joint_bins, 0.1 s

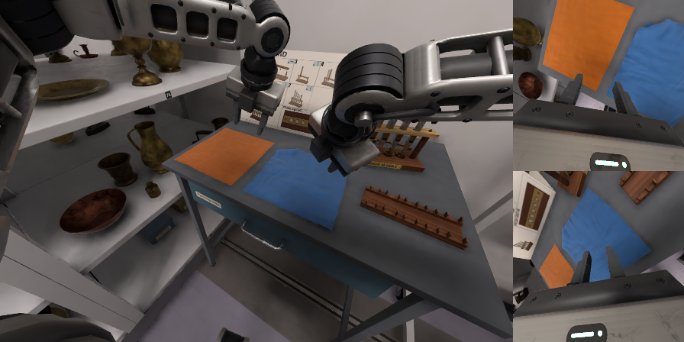R joints 115 20 -102 111 -102 81 -39, 462 -27 964, 55 -2 -83, -63 -66 -40, 28. L joints 126 26 -118 89 100 -84 50, 524 174 990, 27 27 -92, -5 -96 -29, 56. Torso joints 310. Base. Camera 121 26 1193, 73 23 -64, 30 -95 0

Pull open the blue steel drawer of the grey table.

124 117 128 130 124 131 159 65 125 130 129 120 135 128 140 129 128 128 128 128
